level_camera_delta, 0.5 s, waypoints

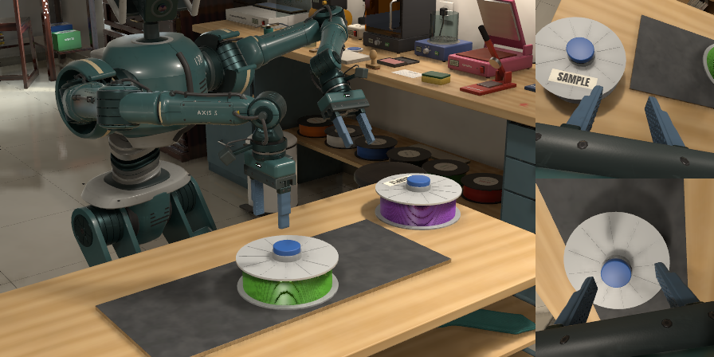R -12 661 1585, 0 100 -1, -55 1 83, 76. L 195 645 1988, 33 74 -59, -82 -8 -56, 56. Base. Camera 1679, -1 35 94, 100 3 0

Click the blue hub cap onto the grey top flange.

R477475506501500500500 L499500500500500499500 B500500500
